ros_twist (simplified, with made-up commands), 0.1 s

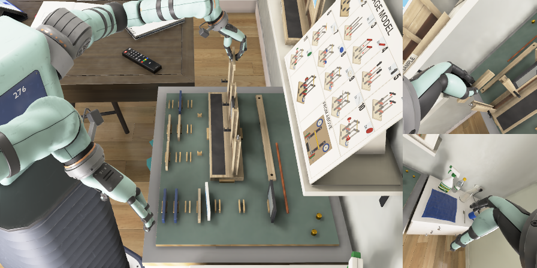R 430 -54 454, 0 0 -100, 100 0 0, 81, tips 13 -10 103, 18 89 104, 3 90 105. L 275 640 252, 3 -6 -100, -85 -53 0, 3, tips 13 -32 104, 18 -47 105, 3 -48 105. Base. Camera 746 -316 1106, -34 56 -76, 85 53 0

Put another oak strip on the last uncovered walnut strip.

right_twist: {linear: {x: 0.000, y: 0.000, z: 0.000}, angular: {x: 0.00, y: 0.00, z: 0.00}}
right_gripper: {position: 0.081}
right_thumb: {thumb_x: 0.000, thumb_y: 0.000, thumb_z: 0.000}
right_index: {index_x: 0.000, index_y: 0.000, index_z: 0.000}
right_middle: {middle_x: 0.000, middle_y: 0.000, middle_z: 0.000}
left_twist: {linear: {x: 0.010, y: -0.013, z: -0.077}, angular: {x: -0.06, y: 0.08, z: 0.00}}
left_gripper: {position: 0.000}
left_thumb: {thumb_x: 0.000, thumb_y: 0.000, thumb_z: 0.000}
left_index: {index_x: 0.000, index_y: 0.000, index_z: 0.000}
left_middle: {middle_x: 0.007, middle_y: 0.013, middle_z: -0.010}
cmd_vel: {linear: {x: 0.000, y: 0.000}, angular: {z: 0.00}}
